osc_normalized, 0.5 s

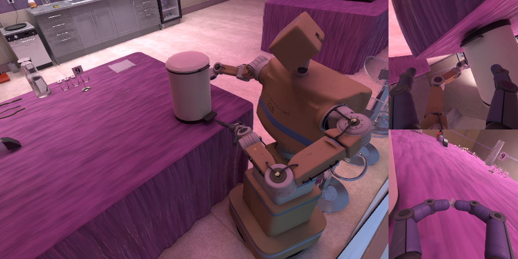R 344 -754 843, 97 -13 -23, -5 -95 31, 6, tips 0 -14 129, 0 9 130. L 237 -196 874, -17 -90 -40, 90 -30 31, 126, tips 0 75 146, 0 -74 147. Camera 695 650 1654, -22 -73 -64, -93 35 -9

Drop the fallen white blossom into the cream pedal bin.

[0.570, -0.069, 0.001, 0.090, -0.046, -0.176, 1.00, 0.000, 0.000, 0.000, 0.000, 0.000, 0.000, -0.025, 0.030, -0.196, 0.054, 0.149, 0.057, -1.00, 0.000, 0.000, 0.000, 0.000, 0.000, 0.000]
